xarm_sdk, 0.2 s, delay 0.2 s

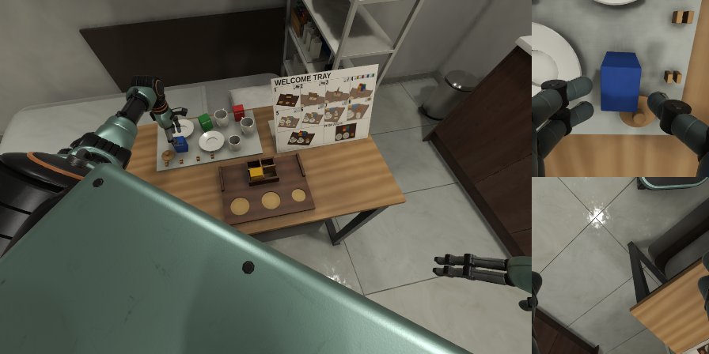R 314 -325 340, 0 0 -100, 0 100 0, 126, tips 0 -75 146, 12 74 147, -12 74 147. L 447 610 101, 0 0 -100, -80 -60 0, 44, tips 0 31 145, 12 -30 146, -12 -30 146. Base. Camera 111 30 802, 42 22 -88, 46 -89 0
right.set_servo_cartesian([314.4, -325.1, 340.1, -180.0, -0.2, -180.0])
right.set_gripper_position(850)
right.move_thumb(0.0, -74.9, 145.6)
right.move_index(11.5, 73.6, 146.7)
right.move_middle(-11.5, 73.6, 146.7)
left.set_servo_cartesian([447.1, 610.3, 100.9, -179.9, 0.0, -53.4])
left.set_gripper_position(297)
left.move_thumb(0.0, 31.1, 145.2)
left.move_index(11.5, -30.4, 146.0)
left.move_middle(-11.5, -29.9, 146.0)
base.move(0.0, 0.0, 0.0)

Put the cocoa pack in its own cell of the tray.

left.set_servo_cartesian([447.4, 611.2, 84.9, -179.9, 0.0, -53.3])
left.set_gripper_position(298)
left.move_thumb(0.0, 30.4, 145.3)
left.move_index(11.5, -30.9, 146.0)
left.move_middle(-11.5, -30.1, 146.0)
